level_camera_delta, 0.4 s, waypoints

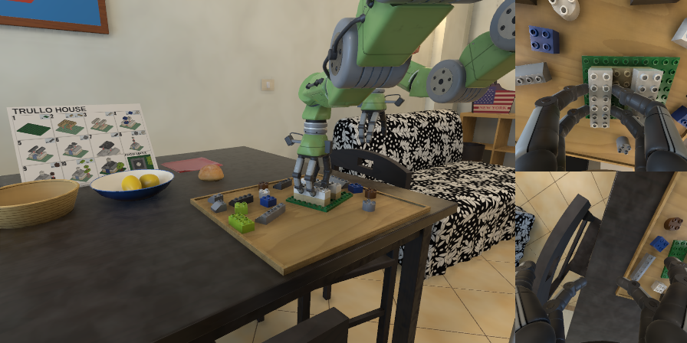R 384 153 997, 1 100 0, -59 0 -81, 126, tips 18 -96 134, 18 93 135, -18 31 146, -18 -31 146. L 145 251 762, -2 100 -1, 66 2 75, 28, tips 18 20 145, 18 -24 146, -18 -23 146, -18 21 145. Base. Camera 303, 0 26 97, 100 1 0

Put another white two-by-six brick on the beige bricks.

R483509482498455497500t500495497i500508495m500500500r500501499 L499497499500500500512t500508500i500494500m500493500r500508500 B500500500
